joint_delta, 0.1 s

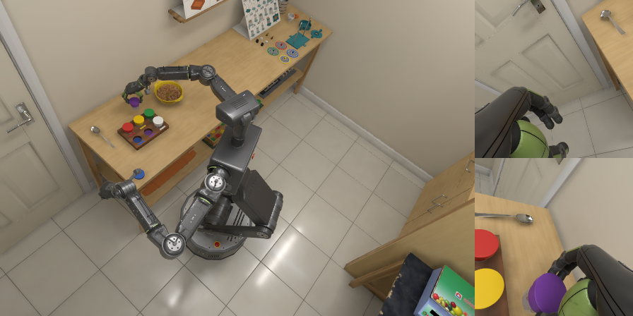R joints 100 30 -106 61 102 -48 2, 673 -167 129, 0 0 -100, 88 47 0, 51, tips 16 11 124, 23 76 125, 5 76 124, -11 43 55, -22 42 51. L joints 100 86 -88 114 81 -67 25, 446 391 164, -1 0 -100, -100 9 1, 26, tips 15 -26 125, 24 -67 126, 6 -67 126, -10 -40 66, -21 -39 60. Torso joints 339. Base. Camera -75 859 1551, 5 -55 -83, -92 -34 18

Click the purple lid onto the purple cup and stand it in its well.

R552528464631455508621485t503536492i499483497m501483496r500500500l500500500 L500499500499500500500501t500500500i500499500m500499500r500500500l500500500 B500500500
